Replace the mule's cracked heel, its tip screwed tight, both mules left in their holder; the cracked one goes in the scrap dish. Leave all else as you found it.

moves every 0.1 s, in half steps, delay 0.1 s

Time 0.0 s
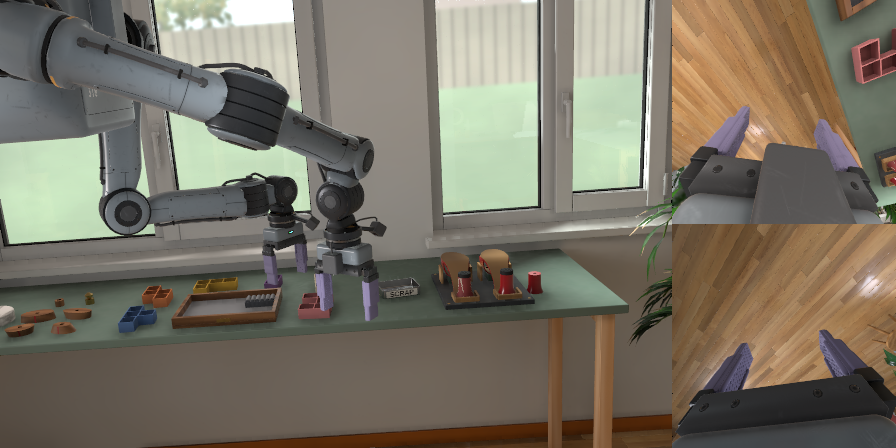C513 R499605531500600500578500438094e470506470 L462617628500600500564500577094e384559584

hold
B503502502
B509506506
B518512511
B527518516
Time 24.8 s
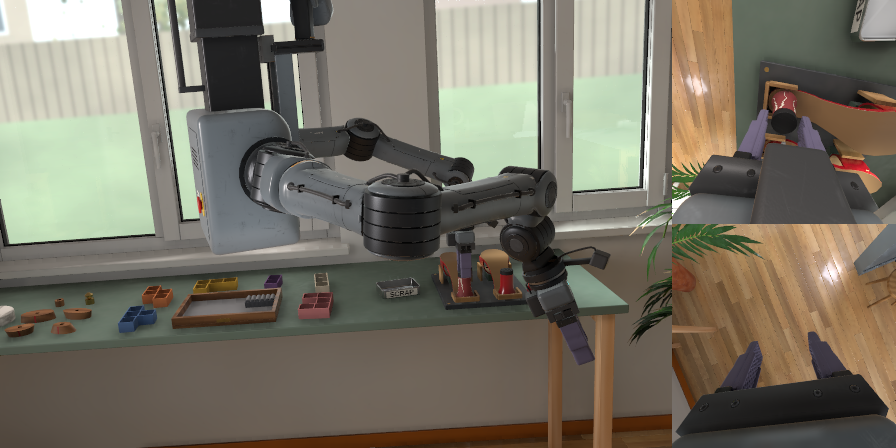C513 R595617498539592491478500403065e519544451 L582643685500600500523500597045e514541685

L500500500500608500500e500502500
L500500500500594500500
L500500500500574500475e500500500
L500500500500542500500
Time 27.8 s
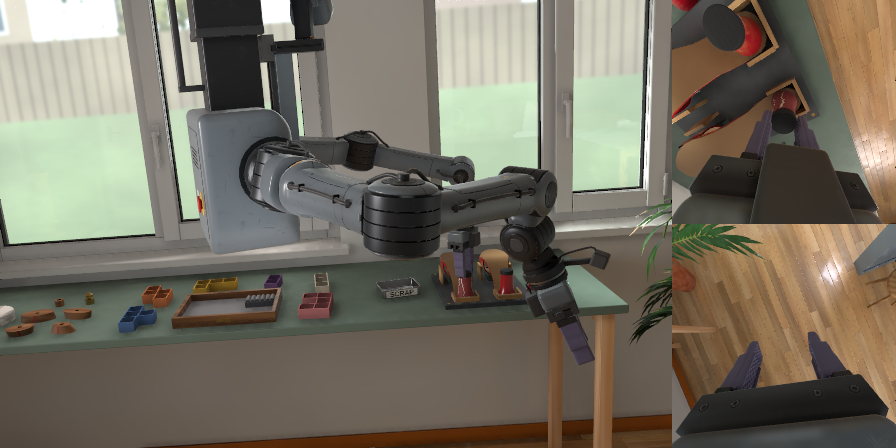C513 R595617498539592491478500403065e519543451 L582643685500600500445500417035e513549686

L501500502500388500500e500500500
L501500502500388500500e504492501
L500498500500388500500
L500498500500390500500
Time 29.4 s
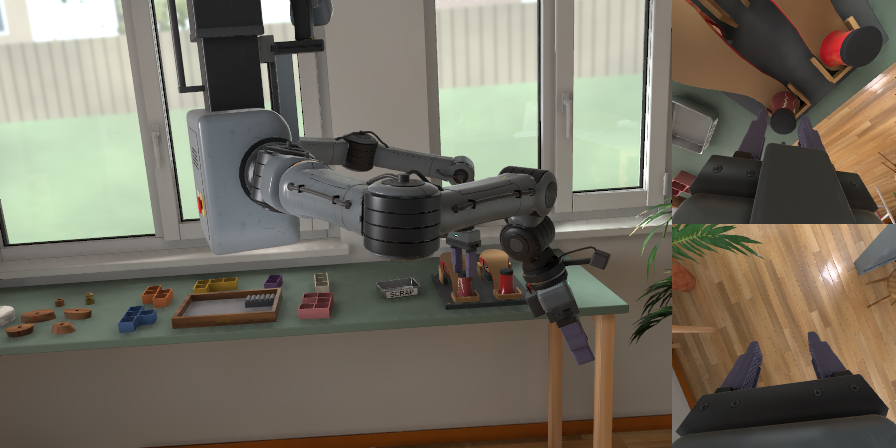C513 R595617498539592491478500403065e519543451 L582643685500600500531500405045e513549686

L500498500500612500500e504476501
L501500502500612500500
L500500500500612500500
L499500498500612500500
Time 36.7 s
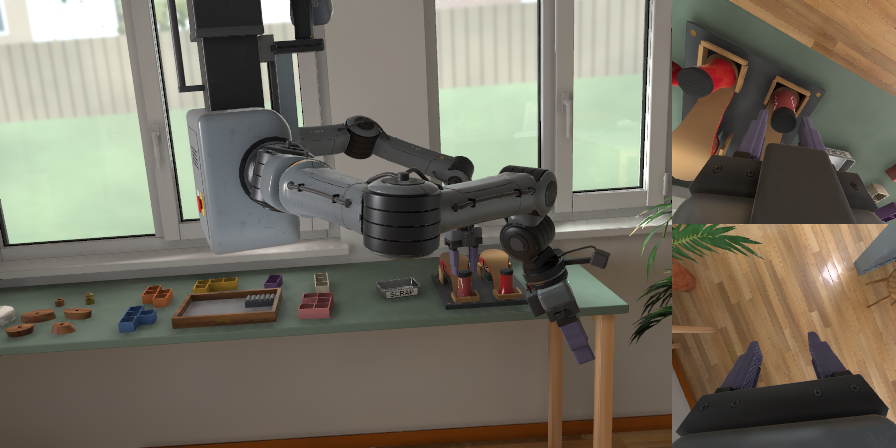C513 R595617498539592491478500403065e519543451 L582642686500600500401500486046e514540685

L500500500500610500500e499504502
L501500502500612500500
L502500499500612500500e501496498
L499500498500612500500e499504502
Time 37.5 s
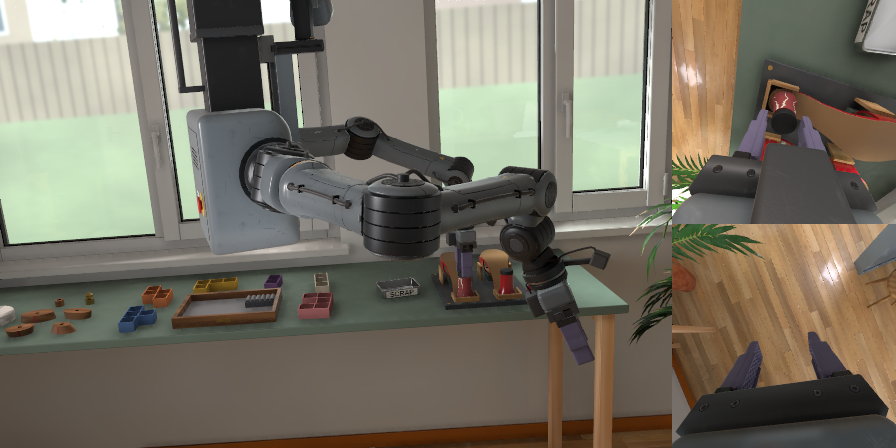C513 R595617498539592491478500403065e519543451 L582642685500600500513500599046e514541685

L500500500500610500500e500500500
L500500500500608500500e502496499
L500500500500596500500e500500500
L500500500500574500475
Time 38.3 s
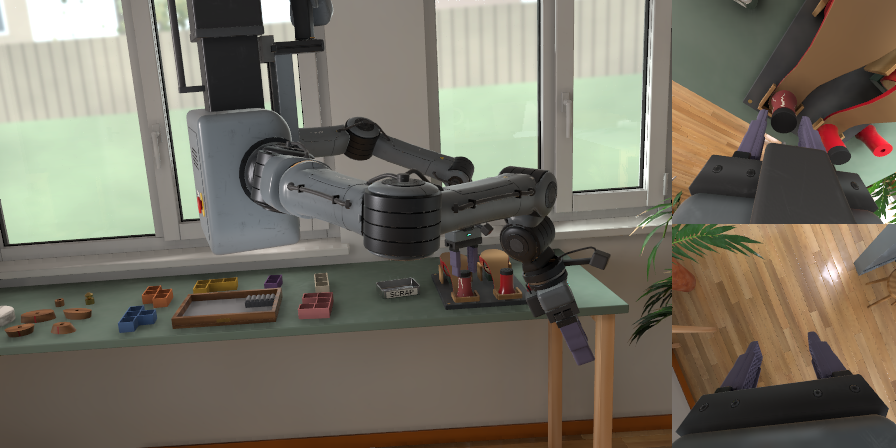C513 R595617498539592491478500403065e519543451 L582642686500600500590500543045e514541685

hold
hold
hold
L499500498500470500500
L499500498500436500500
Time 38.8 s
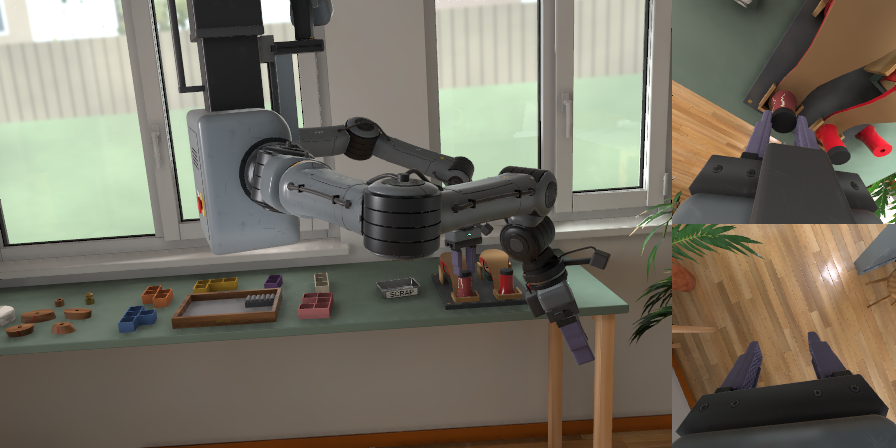C513 R595617498539592491478500403065e519543451 L582642686500600500588500547034e514541685

L500500500500412500500
L500500500500396500500
L500500500500388500500
L500500500500388500500
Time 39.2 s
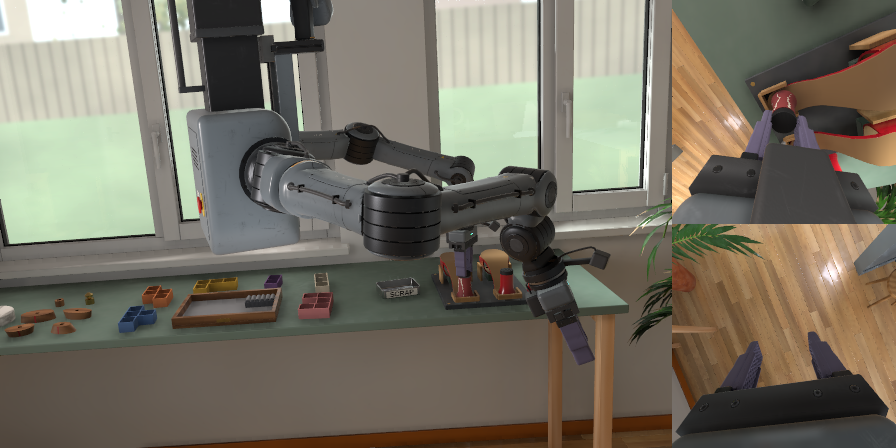C513 R595617498539592491478500403065e519543451 L582642685500600500536500593034e513546686

L500500500500388500500
L498500501500388500500e499510502
L498500501500390500500
L501500502500390500500e499500498
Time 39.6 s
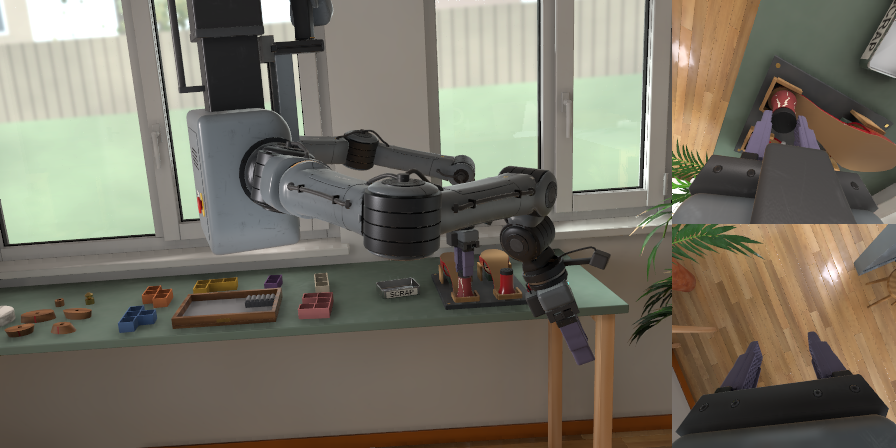C513 R595617498539592491478500403065e519543451 L582642685500600500462500592034e513549686

L500500500500388500500e498494499
L500500500500388500500e502496499
L500500500500388500500e502498499
L500500500502388499500
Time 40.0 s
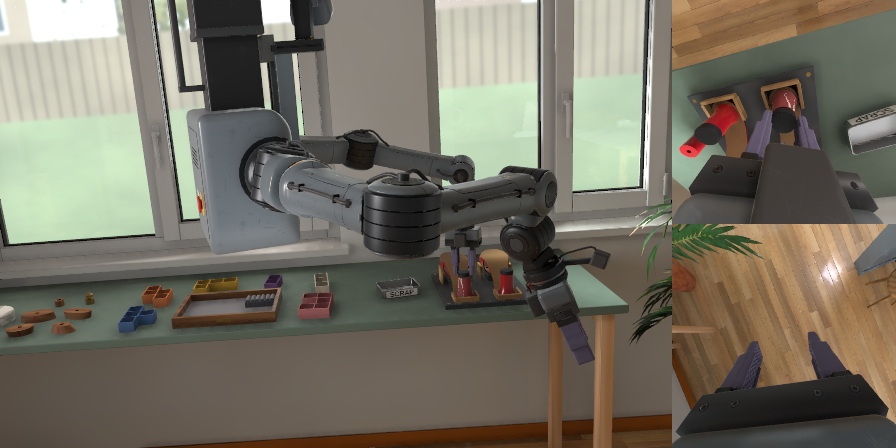C513 R595617498539592491478500403065e519543451 L582642685500600500402500521034e513548686

L500500500500388500500e500502500
L500500500500388500500e500496500
L500500500500388500500e500498500
L500500500499388498500e497500505
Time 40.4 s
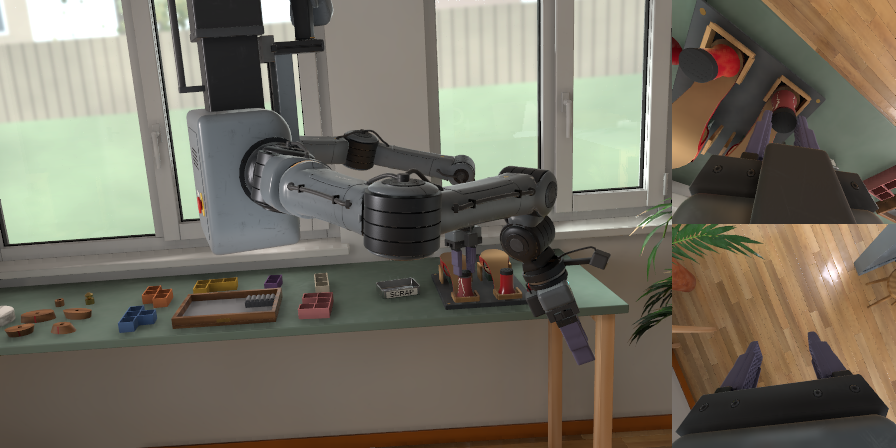C513 R595617498539592491478500403065e519544451 L582642685500600500421500439034e513549686

L500500500501388498500e497498505
L500500500500388500500e500498500
L500500500500388500500
L500500500500388500500e500502500
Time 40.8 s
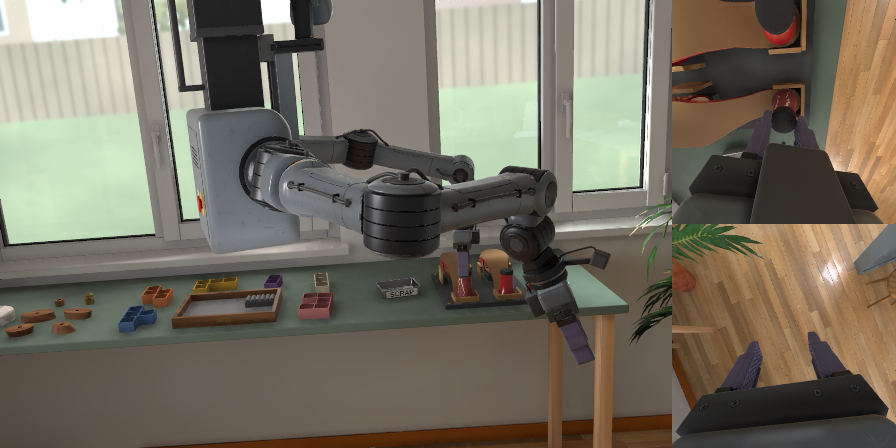C513 R595617498539592491478500403065e519543451 L582642685500600500485500401034e512548686

L500500500500388500500
L502500499500392500500
L500500500500406500500
L500500500500426500500
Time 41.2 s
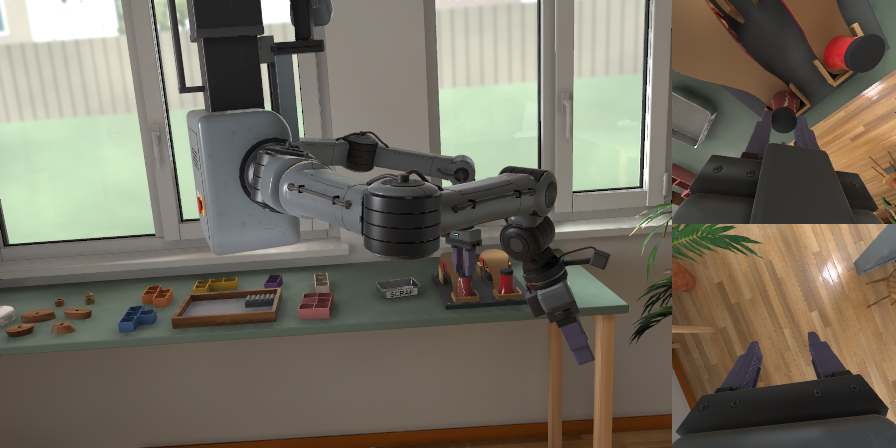C513 R595617498539592491478500403065e519544451 L582642685500600500565500424034e512551686

L500496500500458500500
L500492500
L500490500
L500490500
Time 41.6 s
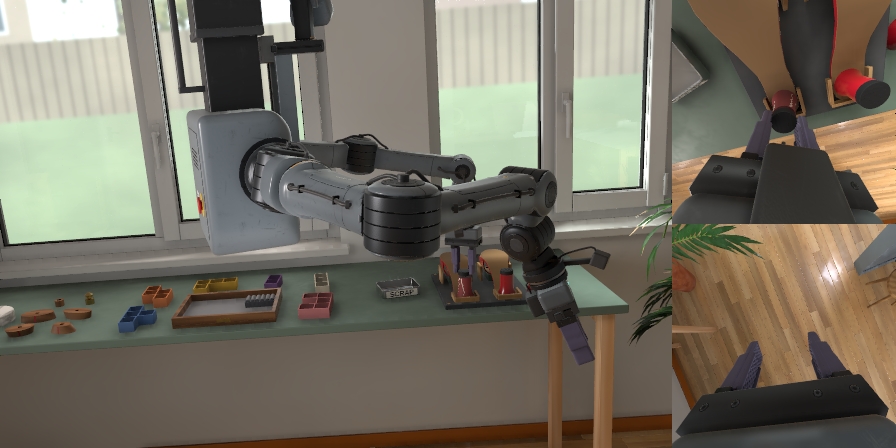C513 R595617498539592491478500403065e519543451 L582641685500600500587500451034e512552686

L500492500
hold
hold
hold
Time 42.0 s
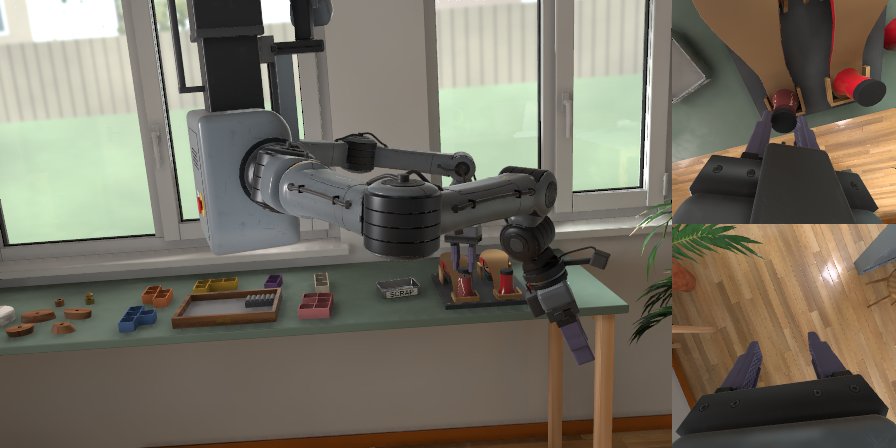C513 R595617498539592491478500403065e519543451 L582640685500600500587500451034e512551686

L500478500
L502456501501500498500e493468517
L507444504503508489500e479458540
L509442503505516482500e468464554
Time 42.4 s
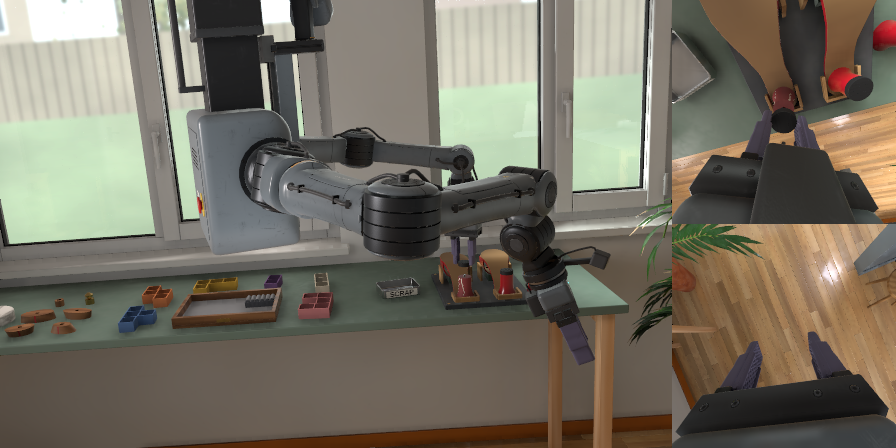C513 R595617498539592491478500403065e519543451 L582633686502600501587499450034e511548688

L512452505509518476500e458474555
L516466505511520474500
L518474505511522474500
L516478505513522475500
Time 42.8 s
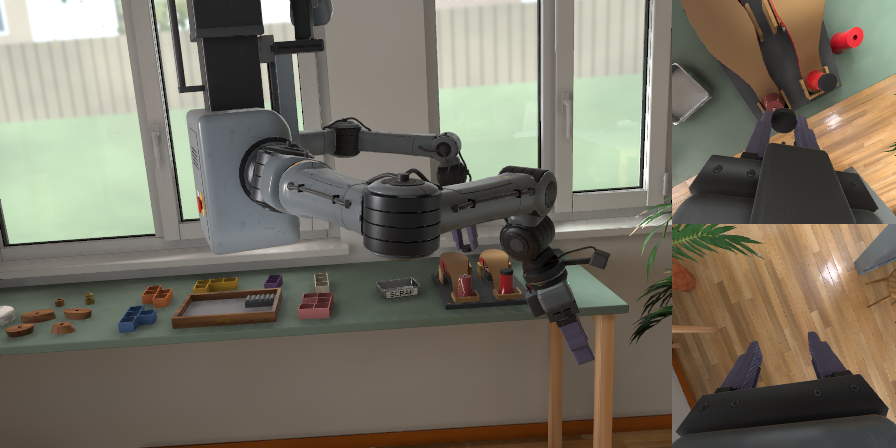C513 R595617498539592491478500403065e519543451 L585623687521598507577488437034e503542700

L516482504513518475500
L513486502512516478500
L509490503512514484500
L507492504509510489500
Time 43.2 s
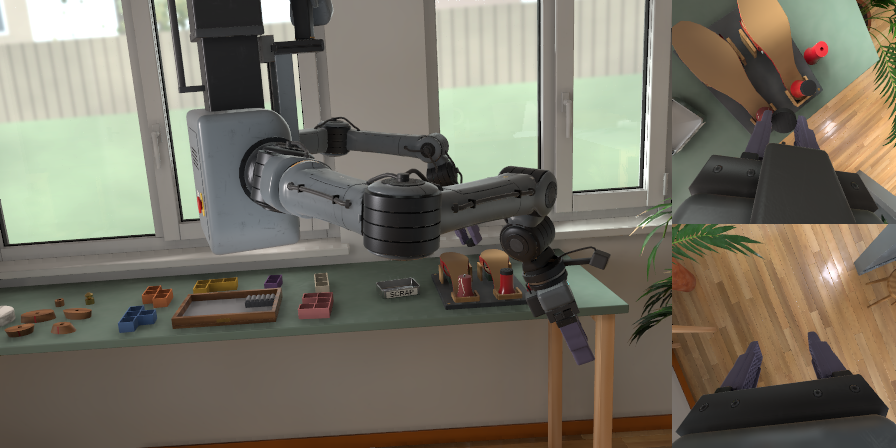C513 R595617498539592491478500403065e519543451 L588620687539591512565482426034e496541707

hold
hold
L500500500499500498500
hold
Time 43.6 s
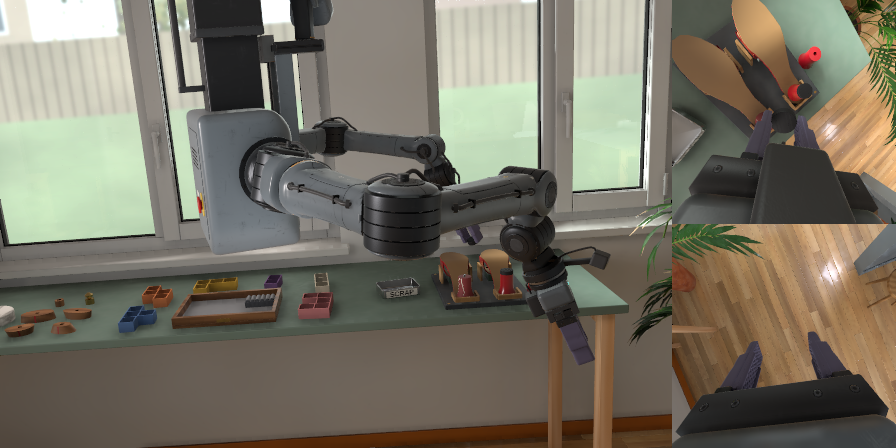C513 R595617498539592491478500403065e519543451 L589619688543589513561482423034e494541708

hold
hold
B500500504
B500500512
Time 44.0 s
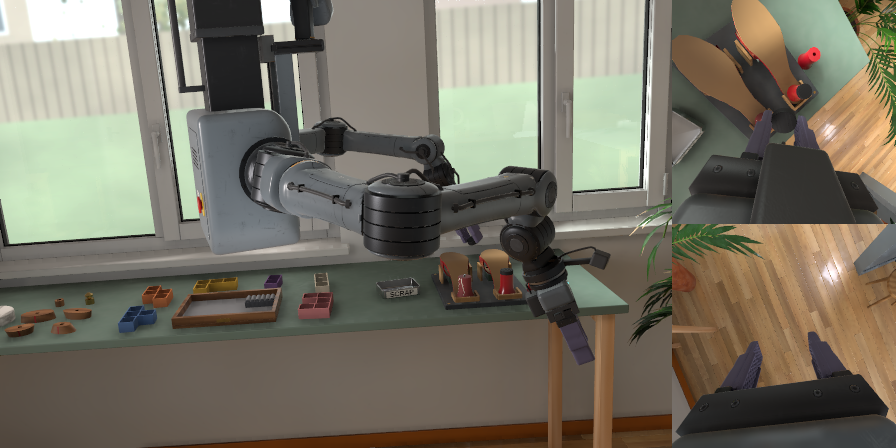C513 R595617498539592491478500402065e519543452 L589619688543589513562482423034e493541709

B500500520
B500500528
B500500536
B500500544
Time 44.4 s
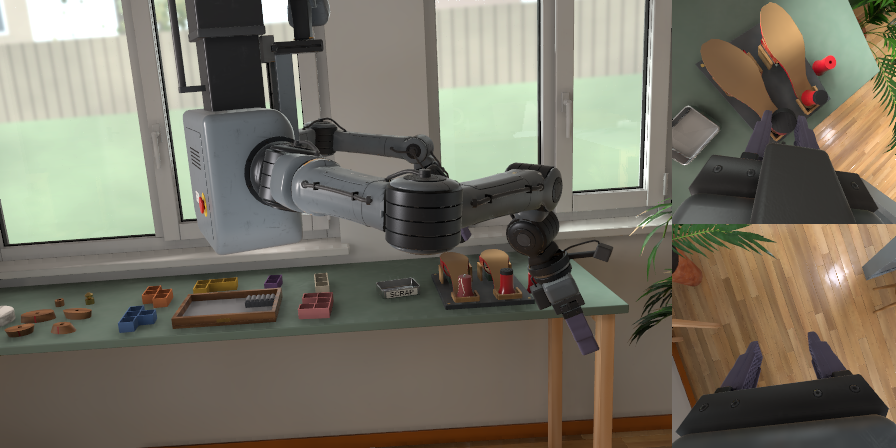C513 R602617511539592494486500401065e530543458 L579619700542589517568482429034e482541712

B500500550
B500500556
B500500562
B500500567
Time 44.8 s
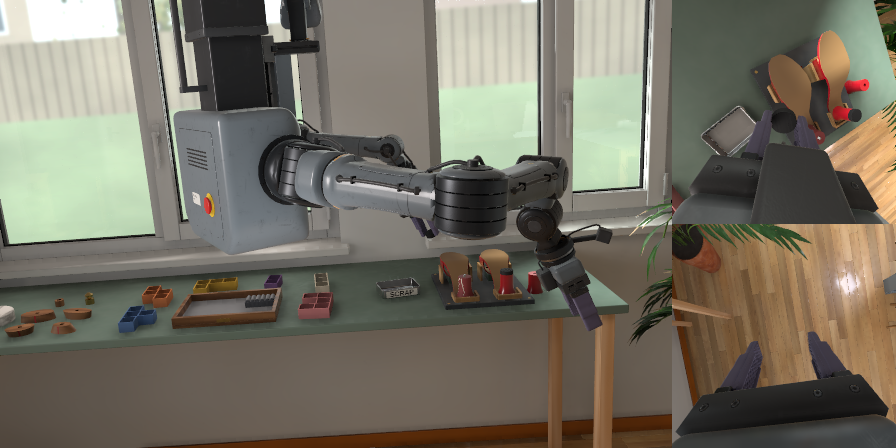C513 R610617534540592500501500400065e544543469 L560619718539589523578482440034e466541715

B500500571
B500500574
B500500577
B500500579
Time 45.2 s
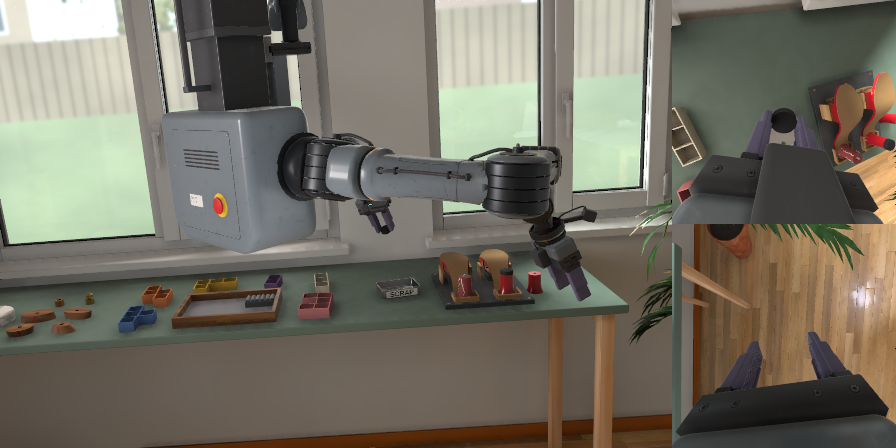C513 R617617572539592509524500403065e566543493 L527619739533589531589481459034e436541716

L500500500 B500500580
B500500579
B500500579
B500500577
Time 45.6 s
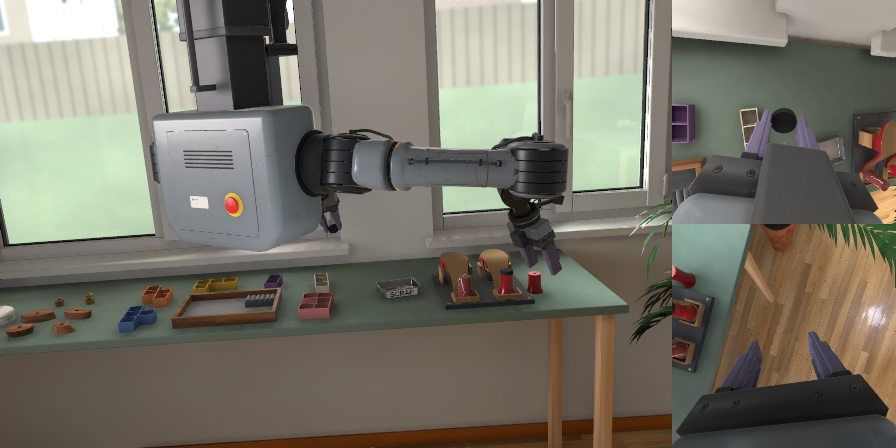C513 R613617614535592518547500412065e584543525 L485619754524589538597481482034e403541708

B500500575
B500500571
B500500567
B500500562
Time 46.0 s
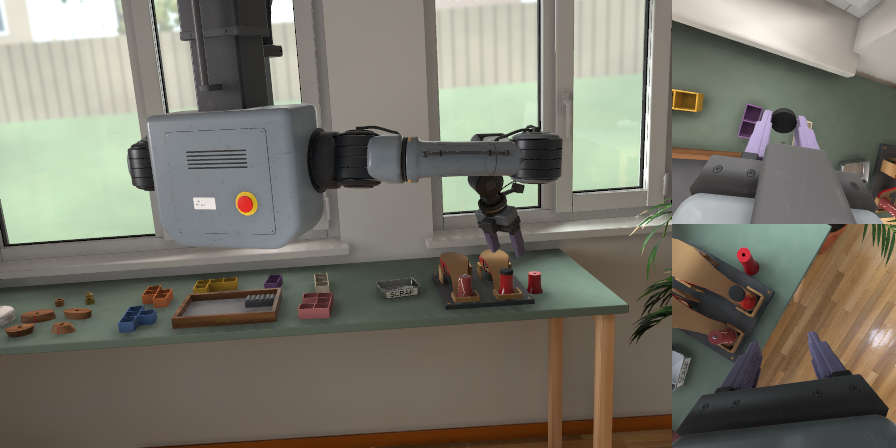C513 R600617655529592527568500426065e595543566 L440619758514589543598481507034e368541690

B500500556
B500500550
B500500544
B500500536
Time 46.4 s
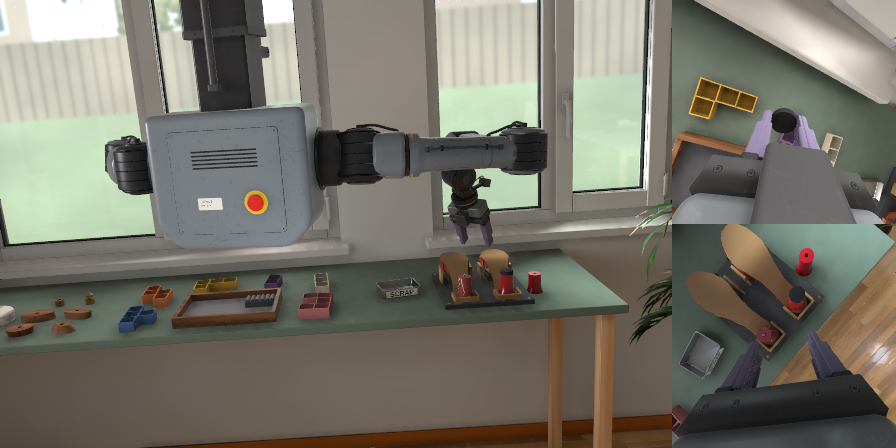C513 R586617678525592531579500438065e595543589 L411619754507589545596481523034e352541676

B500500528
B500500520
B500500513
hold
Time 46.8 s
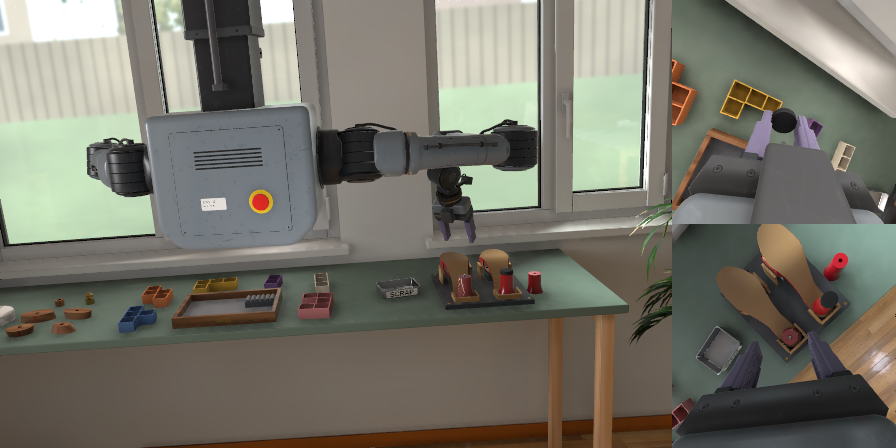C513 R579617687523592533583500444065e594543599 L400619751504589545594481529034e346541669

hold
R502504499
R499520493
R500542484500502500500
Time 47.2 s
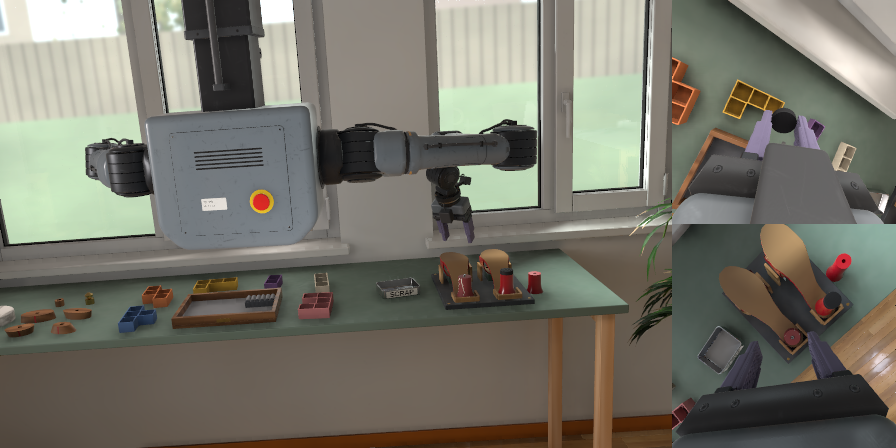C513 R579617687523592533583500444065e594543599 L400619751504589545594482529034e346541669

R500560477502504499500
R500568474502504499500
R500558477
R500540484501502502500
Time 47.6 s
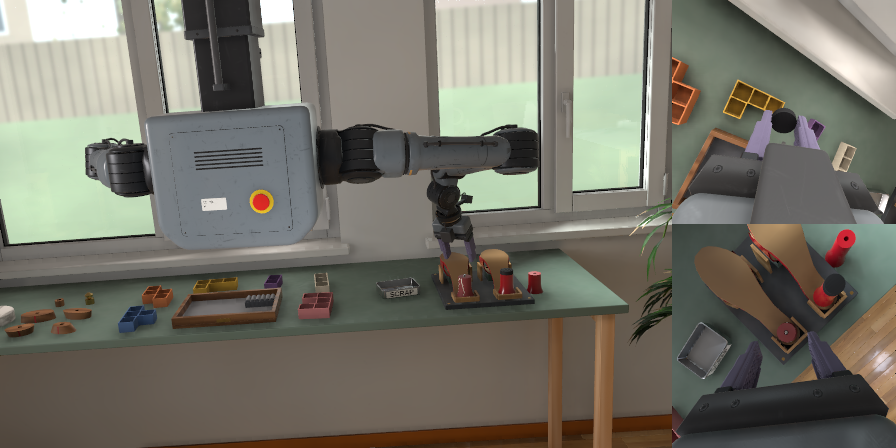C513 R579632681524591533581499442065e595546596 L400619751503589545594482529034e346541669

R499520493
hold
hold
hold
hold
